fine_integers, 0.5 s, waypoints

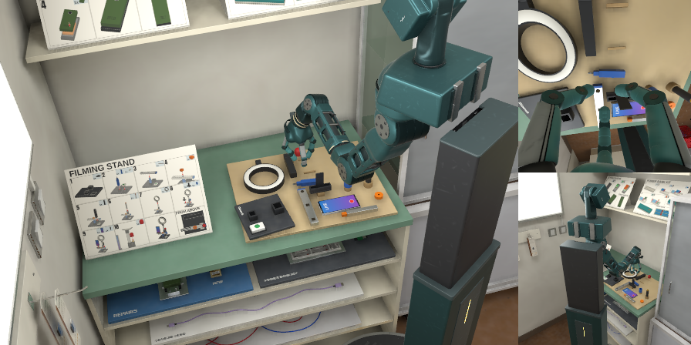R 549 -159 138, -5 -6 -100, -92 -39 7, 38, tips 0 -27 153, 24 14 152, -23 14 152. Base. Camera -513 991 1375, 58 -51 -64, -71 -70 -7
54864,-15928,13806,25555,-16909,-122,3752,0,-2698,15265,2351,1357,15246,-2343,1353,15232,0,0,0

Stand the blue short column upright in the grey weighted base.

54992,-17576,14245,24913,-17405,-237,3758,0,-2720,15291,2359,1304,15202,-2330,1380,15194,0,-2,1
